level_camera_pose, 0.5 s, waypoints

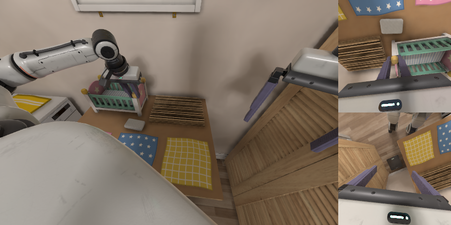R 271 225 165, -1 100 0, -79 -1 62, 128. L -171 336 455, 4 94 35, -99 0 11, 26. Base. Head 38 45. Camera 479, 0 71 70, 100 0 0
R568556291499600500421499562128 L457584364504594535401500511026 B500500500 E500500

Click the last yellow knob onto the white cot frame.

R568556292499600500421500562128 L457587364504594534401500511000
